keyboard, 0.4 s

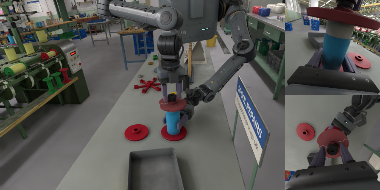R 76 357 635, 0 100 0, 99 0 14, 47. L 69 482 628, -62 10 -78, -78 0 62, 61. Base. Camera 544, -6 47 88, 99 12 0

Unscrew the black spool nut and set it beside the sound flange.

R> e11 x37 L> x10
